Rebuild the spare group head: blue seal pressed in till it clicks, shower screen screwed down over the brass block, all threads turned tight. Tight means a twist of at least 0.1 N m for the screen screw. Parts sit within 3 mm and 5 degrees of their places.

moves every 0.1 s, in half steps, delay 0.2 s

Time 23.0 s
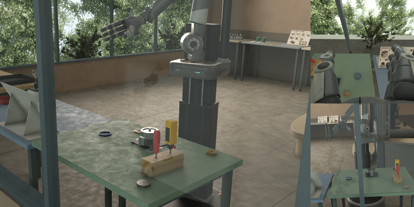C515 R446542787433539437432503574152t500408676i530590678m500590678r470590678e570457811

hold
Ri500503499r500503499
Ri500513494r500513494
Ri500520490r500520490
Ri500528482r500528482
Ri500522485r500522485
Ri500515489r500515489
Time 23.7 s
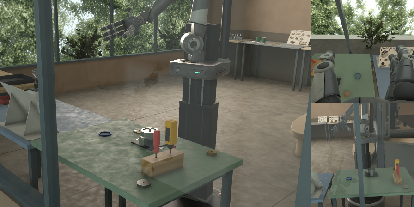C515 R446542788433539437432503574152t500408676i530605672m500590678r470605672e570457811

Ri500508494r500508494
hold
Rt500501500m500499500
R497510498502502497500t500509500m500491500
R491526496503504492500t500512500m500488500
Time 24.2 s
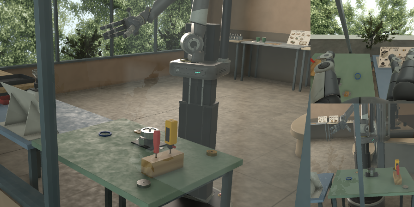C515 R446542788433539437433503574152t500407676i530624657m500590678r470624657e570457811

R483548490505508486500t500511500m500489500
R476568485507512480500t500509499m500490499
R474580481508516476500t500508499m500489499
R474590481509516474500t500507500m500489500
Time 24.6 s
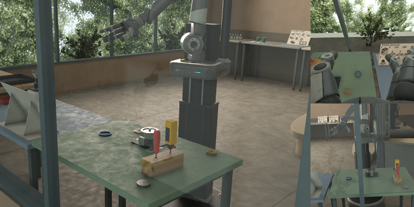C515 R444548787433544440435505576137t500418676i530624658m500579679r470624658e566456810

R476594482510516473500t500507500m500488500
R477594480512518474500t500507500m500487500
R478596479512518474500t500507500m500488500
R482596481510518473500t500508500m500488500
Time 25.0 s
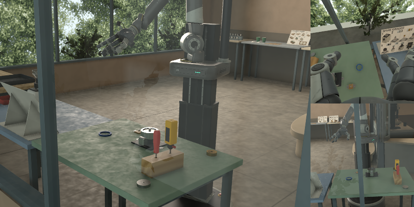C515 R439567783437560451446512583116t500426676i530624658m500566678r470624658e551456808

R482596481512518471500t500508500m500488499
R484598481513518472500t500509500m500488495
R487596480512518474500t500510500m500488489
R492596481510518473500t500510499m500487483
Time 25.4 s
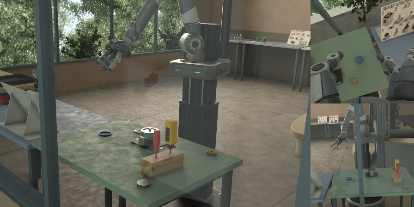C515 R434589779446576464460515591094t500434676i530624658m500551678r470624658e532458803

R493594482510516473500t500510500m500489487
R494588485511516476500t500509499m500490492e427542448
R495584484511516476500t500512493m500490498e438548423
R499588482511516476500t500512489m500488500e443562400
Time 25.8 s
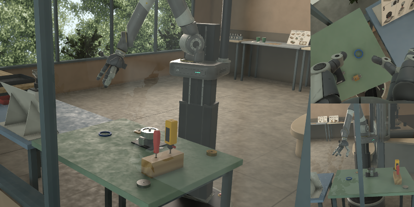C515 R432611775459588477475514596066t500444676i530624658m500534662r470624658e513466795

R500596483512518474500t500512485m500495500
R502598484510518473500t500513487m500495500
R504592485509516474500t500510491
R507586488510514477500t500508496
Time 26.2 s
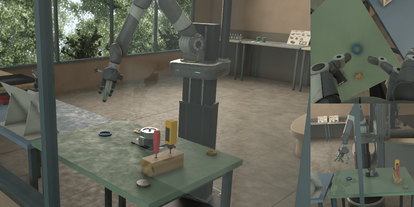C515 R432631772475596488490510599040t500459667i530624658m500523661r470624658e499480774

R507580488510514480500t500505499
R506574489508512483500t500505501
R506566492505508486500t500507501
R504548495503504492500
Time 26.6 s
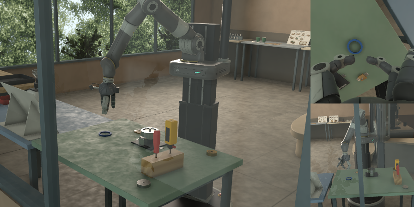C515 R433651769493600497503503600028t500470657i530624658m500521660r470624658e491500755

R501532498502502497500t500501500m500499500
R501516498t500501499i500499500m500495498r500499500
Rt500499500i500501499m500499500r500501499
Rt500503499i500500499m500496498r500500499
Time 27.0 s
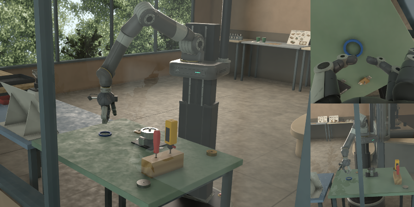C515 R434662768500600501507499600022t500475658i530624658m500521660r470624658e487512749

Rt500502500i500503497m500502501r500503497
R500504500i500505496r500505496
R499520502i500505496m500503501r500505496
R499538502
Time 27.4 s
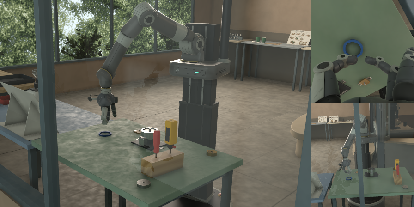C515 R434663768500600501507499600018t500476658i530620661m500518659r470620661e487512749

R498552499497500500500
R498554499
R500542500
R500528500
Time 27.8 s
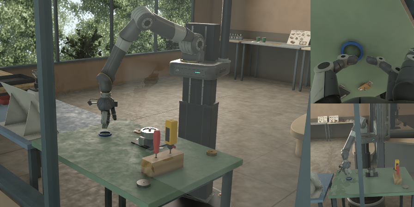C515 R434671768500600500507500600020t500477658i530624658m500520660r470624658e484518750

Ri500502498r500502498
R500502500
hold
hold
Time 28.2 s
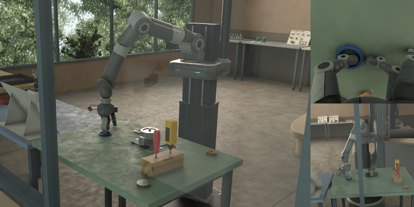C515 R434677768500600500507500600020t500477658i530623658m500520660r470623658e481523750

Rt500505500i500502498m500496500r500502498
hold
Rm500495500
Rt500504500m500496500
Rm500496500
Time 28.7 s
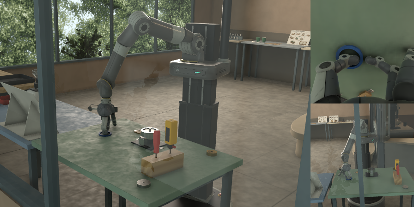C515 R434677768500600499507501600013t500481658i530622659m500517660r470622659e481523751

Rt500503500m500496500
Rt500503500m500496500
Rt500504500m500496500
Rt500504500m500499500
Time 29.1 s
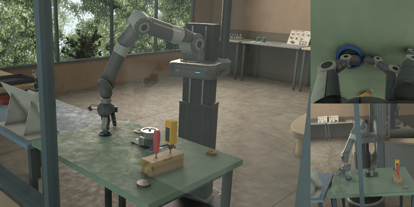C515 R434677768500600500507500600005t500484658i530622659m500512660r470622659e481523750

Rt500500499i500502498m500498499r500502498
Rt500502498i500499501m500495497r500499501
Rt500503497i500494505m500491495r500494505
R500498500i500491507r500491507
R501492498t500505497i500490508r500490508
R500484497
R500472500i500492506r500492506
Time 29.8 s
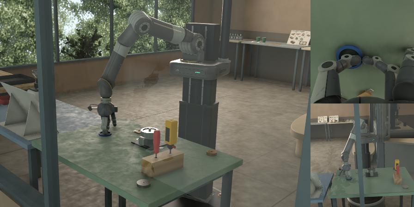C515 R434677768500600500507500600002t500485657i530618663m500510659r470618663e481523750

R500462503
R500456500
R500458500
R500468500
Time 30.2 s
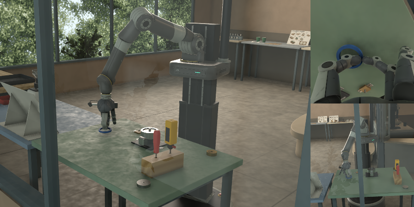C515 R434670768500600499507501600001t500485657i530609670m500510659r470609670e483518750

R500478500
hold
R500498500
hold
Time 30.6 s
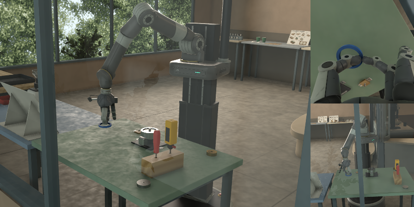C515 R434664768500600499507501600001t500485657i530608670m500510659r470608670e486512750

hold
R508488496500496500500
R516474489500492500500
R532472477500482500500
R548476466501474498500
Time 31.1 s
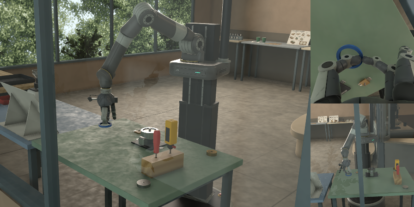C515 R435663767500600499506501600001t500485657i530608670m500510659r470608670e487511750

R557482460501470498500
R561484458500466500500
R564488458500464500500
R564488458500466500500
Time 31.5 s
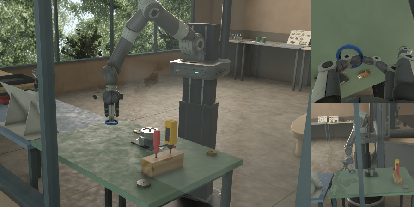C515 R444657761500600500488500599001t500485657i530608670m500510659r470608670e494504748

R562490457501466498500
R562490457501466498500
R562490457498466499500
R562490457498466499500
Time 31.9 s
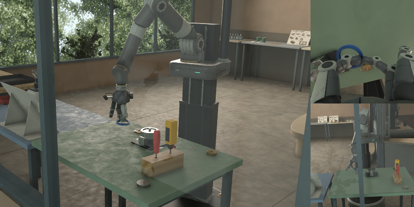C515 R458655751500600500462500592001t500485657i530608670m500510659r470608670e502497747

R563490460501466498500
R562490457501466498500
R562494457500468500500
R560496460498468499500
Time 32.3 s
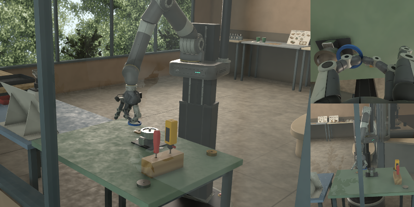C515 R472652742500600500439500579001t500485657i530608670m500510659r470608670e510492745

R551500466498472499500
R542508471500478500500
R527514480500486500500
R514518491
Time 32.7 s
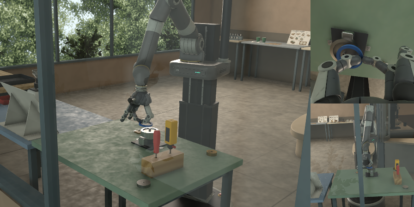C515 R485652733500600500422500562001t500485657i530608670m500510659r470608670e517489743

R504512498498498499500
hold
R500498500500500500500
hold
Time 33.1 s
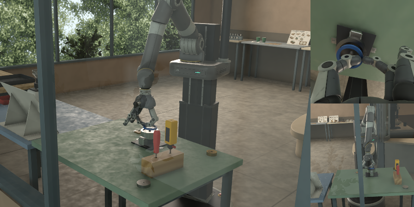C515 R489655730500600500418500557001t500485657i530608670m500510659r470608670e517491741

R500500500
hold
R498502499
hold
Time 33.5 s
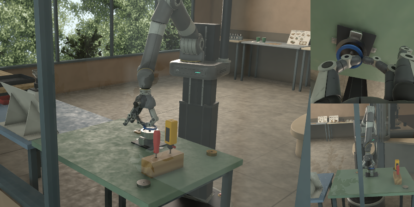C515 R489655730500600500418500557001t500485657i530608670m500510659r470608670e517491741

R500506497
R500510500
R499508502
R500506500
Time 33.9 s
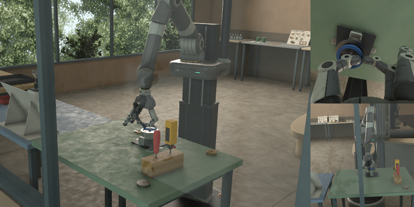C515 R489655730500600500418500557001t500485657i530608670m500510659r470608670e517492740

hold
R500502500
hold
hold
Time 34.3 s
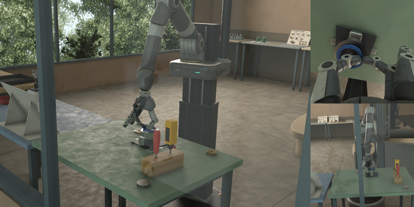C515 R489657730500600500418500557001t500485657i530608670m500510659r470608670e516493740

hold
Rt500503499m500496499
Rt500499500m500499500
Rt500498500m500501500
Rt500497500m500503499
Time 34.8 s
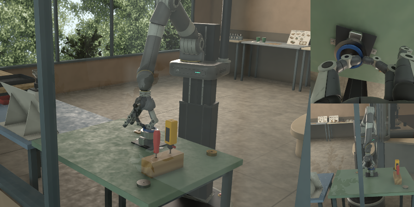C515 R489657730500600500418500557001t500485657i530608670m500510659r470608670e515493740

Rt500496500m500504499
Rt500496500
Rt500496500
Rt500496501
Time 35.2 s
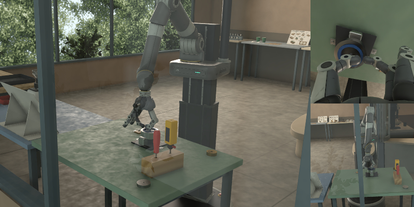C515 R489657730500600500418500557005t500484657i530608670m500512659r470608670e515493740

R503494500
R505486496
R512482491t500500501i500505497m500501501r500505497
R524486485i500508494m500502501r500508494
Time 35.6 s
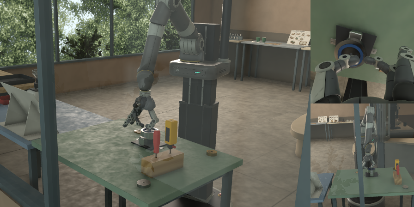C515 R489657730500600500418501557010t500481657i530608670m500515659r470608670e516493740

R528492479t500502500i500506495r500506495
R524498481t500501500i500511491r500511491
R517500488i500511491r500511491
hold
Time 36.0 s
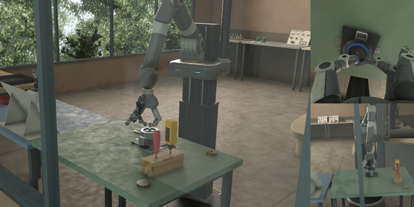C515 R493654728500600500418500557013t500480658i530611668m500516660r470611668e522490739

Ri500506495r500506495
Ri500505496r500505496
Ri500505496r500505496
Rt500492500m500509500
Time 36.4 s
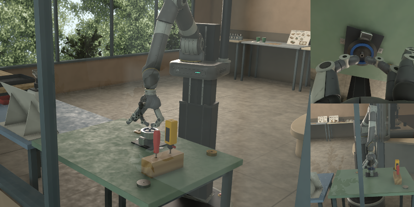C515 R496653725500600500418500557013t500480658i530619662m500516660r470619662e524490738

R500504500t500485501i500504496m500515500r500504496
R499508502
R497510500
R498510499
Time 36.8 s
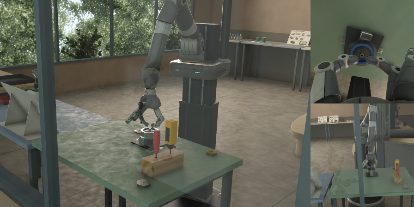C515 R496654725500600500418500557024t500475658i530623659m500523660r470623658e524491738

R501510498t500499500
R502510501
R502508501
R499508502
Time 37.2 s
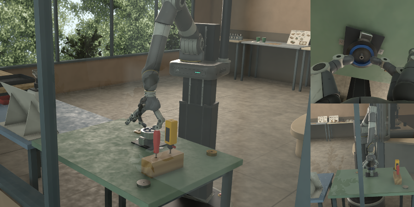C515 R495656725500600500418500557042t500466658i530624657m500531660r470624657e522492737

R500508500
R500510500
R500514500
R500518500
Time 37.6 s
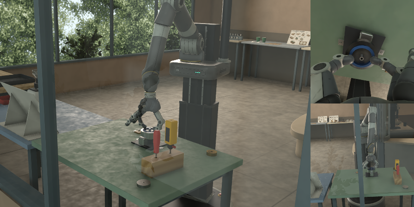C515 R495657725500600500418500557042t500466658i530624657m500531659r470625657e520494737

R500522500m500501502
Rt500500501
R499520502t500500502m500500504
Rt500502501i500500501m500500502r500499501
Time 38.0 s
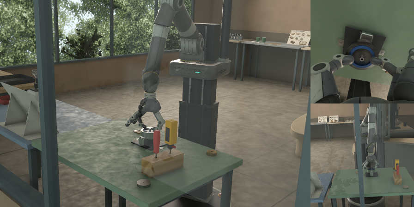C515 R496658725500600499418501557042t500466656i530624657m500532658r470625657e519494737

Rt500504501i500495504m500496501r500495504
Rt500506500i500493506m500493500r500493506
R499514502t500505500i500497503m500494500
R499502502t500501501i500505496m500499503r500500501
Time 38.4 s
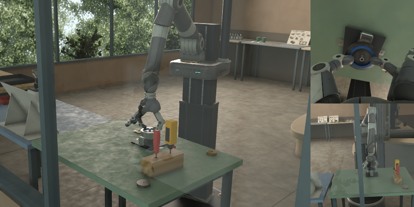C515 R496658725500600499418501557042t500466656i530622660m500532657r470622659e519494737

R499486502502498501500t500495505i500505496m500506506r500505496
R500470500499496502500t500493504i500505496m500510506r500506495
R510450497494492501500i500504497m500508504
R522434491490484500500
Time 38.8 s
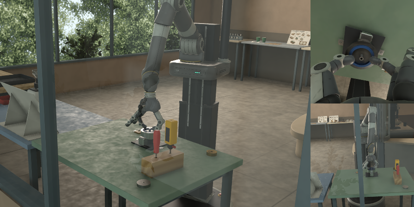C515 R495656725500600499417500556041t500467658i530621660m500531661r470622660e521493737

R539438482487476500500t500498501
R557456470484472501500
R569476464483472500500
R570492463483472500500
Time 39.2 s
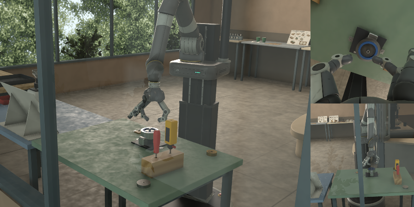C515 R500645723500600492411503546051t500462660i530624657m500537664r470624657e524482747

R572500464484472501500t500499501
R576504462483472500500
R582504461480470500500
R582504461480470500500
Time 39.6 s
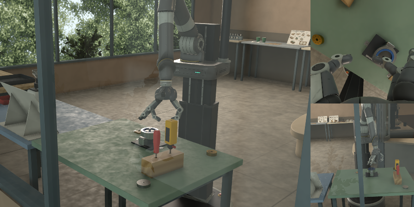C515 R518642714502598479403507522052t500461661i530625657m500537664r470624657e517479755

R584504461478470499500
R588506463478470499500
R586506465480470500500
R585508467481470498500
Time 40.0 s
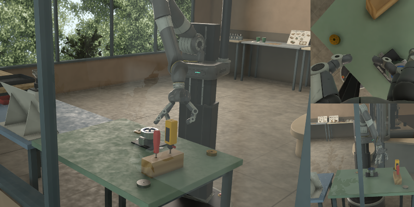C515 R537643705507594467400507497053t500461662i530625657m500537664r470624657e504486757

R586510469481470498500
R584512471480468500500
R582520474480470500500
R575534476481470498500
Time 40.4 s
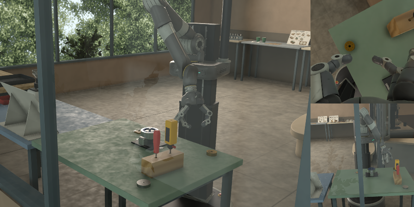C515 R556644698516589457404504473053t500461662i530625657m500537664r470624657e499497750

R562548481483472500500
R541560488486478499500
R525564494490486500500
R510556500493490500500
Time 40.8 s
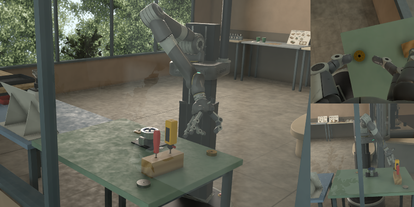C515 R571652693526583450412499453053t500461662i530625657m500537664r470624657e496513740

R502540501
R498520503498498499500
R499506502
hold
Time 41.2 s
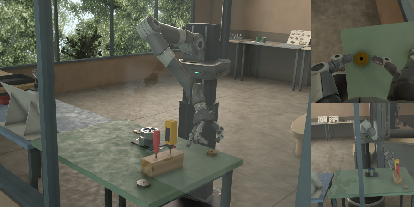C515 R573662692529580448415497447053t500461662i530625657m500537664r470624657e492529735

hold
R501514498
R501528498
R501538498
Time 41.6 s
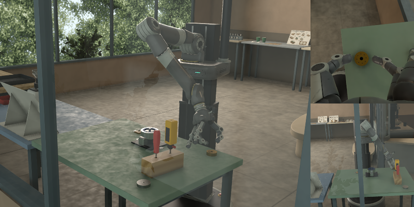C515 R573663692529580448415497447053t500461662i530625657m500537664r470624657e491530736

R500542497
R500534500
R500522500
R500512500
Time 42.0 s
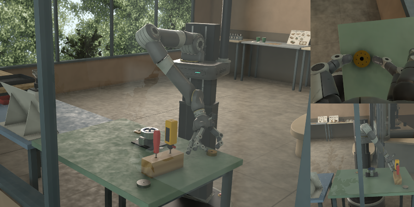C515 R573671692529580448415497447053t500461662i530625657m500537664r470624657e491538734

hold
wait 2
Rt500505496m500495496
hold
Rm500495497
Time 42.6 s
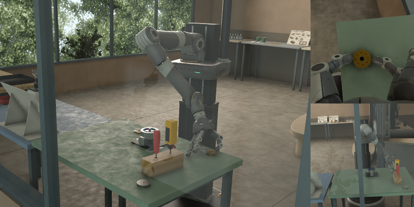C515 R573673691529580448415497447053t500461662i530625657m500537664r470624657e491541733

Rm500496499
Rm500495500
Rt500501500m500495500
Rt500499502m500497499
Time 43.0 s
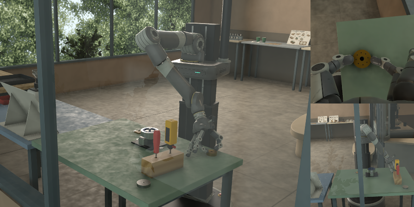C515 R573673691529580448415497447042t500465657i530625657m500531660r470624657e491541733

Rt500503501i500495505m500493497r500496503
Rt500506499i500493506m500488494r500493506
Rt500508498i500493506m500487494r500493506
Rt500508496i500492506m500486494r500492506
R502502501i500492506r500492506
Ri500492506r500492506
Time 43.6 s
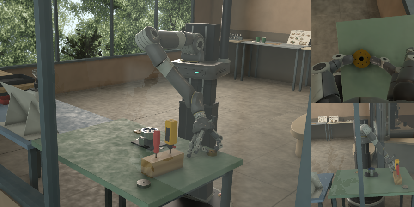C515 R573673691529580448415497447042t500465659i530619662m500530660r470620661e491541733

R502502501501500498500i500492505r500492506
Ri500492505
Ri500492505
Ri500492505
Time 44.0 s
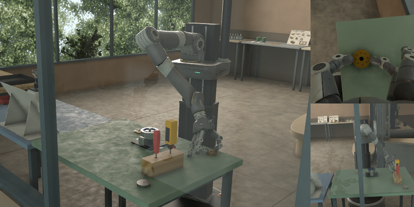C515 R573673691529580448415496447042t500465659i530611668m500530660r470618663e491541733

hold
hold
hold
R500496500
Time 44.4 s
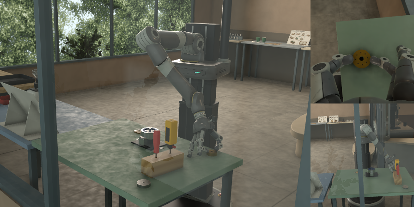C515 R573673691528580448415496447042t500465658i530601674m500530660r470617663e492541733

R502486501
R502470501r500492506
R500456500r500492505
R500454500m500486495r500492505
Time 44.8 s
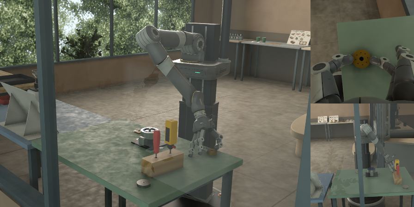C515 R573671692529580448415496447042t500465659i530600675m500530660r470612667e491540733

R500464500
R500478500r500494503
hold
hold
